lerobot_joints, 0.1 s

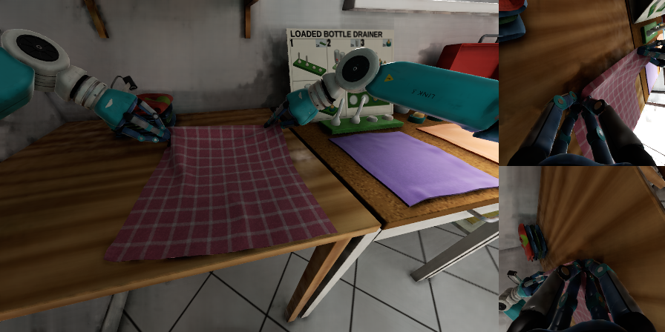R joints 37 39 -33 91 -113 51 24, 574 -161 809, 46 61 -64, -84 7 -54, 0, tips 0 -6 126, 7 0 125, 0 6 128, -6 0 128. L joints 45 19 -14 68 67 -83 137, 573 118 810, 9 -69 -72, 39 -64 66, 0, tips 0 6 126, 8 0 124, 0 -8 125, -6 0 128. Torso joints 391. Base. Head -11 37. Camera 163 -17 996, 78 -16 -61, -20 -98 0
{"right_j1.pos": 36.8, "right_j2.pos": 39.1, "right_j3.pos": -32.8, "right_j4.pos": 90.7, "right_j5.pos": -112.7, "right_j6.pos": 50.7, "right_j7.pos": 24.0, "right_grip.pos": 0, "right_thumb_x.pos": 0.0, "right_thumb_y.pos": -5.6, "right_thumb_z.pos": 125.8, "right_index_x.pos": 6.6, "right_index_y.pos": 0.0, "right_index_z.pos": 125.0, "right_middle_x.pos": 0.0, "right_middle_y.pos": 6.5, "right_middle_z.pos": 127.8, "right_ring_x.pos": -6.3, "right_ring_y.pos": 0.0, "right_ring_z.pos": 127.8, "left_j1.pos": 45.5, "left_j2.pos": 19.3, "left_j3.pos": -13.9, "left_j4.pos": 68.4, "left_j5.pos": 67.5, "left_j6.pos": -83.5, "left_j7.pos": 137.4, "left_grip.pos": 0, "left_thumb_x.pos": 0.0, "left_thumb_y.pos": 5.7, "left_thumb_z.pos": 126.2, "left_index_x.pos": 7.8, "left_index_y.pos": 0.0, "left_index_z.pos": 123.6, "left_middle_x.pos": 0.0, "left_middle_y.pos": -7.8, "left_middle_z.pos": 125.0, "left_ring_x.pos": -5.7, "left_ring_y.pos": 0.0, "left_ring_z.pos": 127.7, "t1.pos": 391.0, "forward.pos": 0.0, "left.pos": 0.0, "turn_left.pos": 0.0, "pan.pos": -11.4, "tilt.pos": 37.2}

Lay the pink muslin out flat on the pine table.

{"right_j1.pos": 37.0, "right_j2.pos": 38.5, "right_j3.pos": -33.2, "right_j4.pos": 89.2, "right_j5.pos": -112.8, "right_j6.pos": 50.4, "right_j7.pos": 23.1, "right_grip.pos": 0, "right_thumb_x.pos": 0.0, "right_thumb_y.pos": 14.7, "right_thumb_z.pos": 113.4, "right_index_x.pos": -17.8, "right_index_y.pos": 0.0, "right_index_z.pos": 108.0, "right_middle_x.pos": 0.0, "right_middle_y.pos": -24.4, "right_middle_z.pos": 109.8, "right_ring_x.pos": 25.1, "right_ring_y.pos": 0.0, "right_ring_z.pos": 109.1, "left_j1.pos": 45.5, "left_j2.pos": 19.0, "left_j3.pos": -13.9, "left_j4.pos": 66.9, "left_j5.pos": 67.4, "left_j6.pos": -82.8, "left_j7.pos": 136.2, "left_grip.pos": 0, "left_thumb_x.pos": 0.0, "left_thumb_y.pos": -15.3, "left_thumb_z.pos": 113.5, "left_index_x.pos": -13.4, "left_index_y.pos": 0.0, "left_index_z.pos": 109.5, "left_middle_x.pos": 0.0, "left_middle_y.pos": 17.6, "left_middle_z.pos": 107.9, "left_ring_x.pos": 23.3, "left_ring_y.pos": 0.0, "left_ring_z.pos": 109.9, "t1.pos": 391.0, "forward.pos": 0.1, "left.pos": 0.0, "turn_left.pos": 0.0, "pan.pos": -11.5, "tilt.pos": 37.2}
